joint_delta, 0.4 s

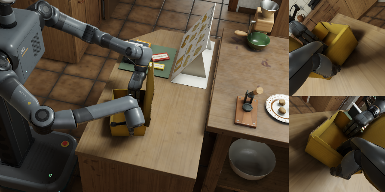R joints 62 44 -54 70 106 -76 -72, 629 -134 839, 4 -2 -100, -21 98 -2, 38, tips 17 26 124, 27 81 125, 6 81 124, -15 77 121. L joints 39 33 -29 88 79 -83 -58, 584 96 822, 4 -2 -100, 10 100 -2, 8, tips 18 -46 121, 26 -74 127, 6 -67 128, -14 -65 122. Torso joints 596. Base. Camera 861 -1195 2179, -12 69 -72, 98 21 4

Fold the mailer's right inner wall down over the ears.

R500495495492492502499496t500503500i500499500m500500500r500499500 L502499498495499499499497t501496499i500499500m500502500r500500500 B500500500
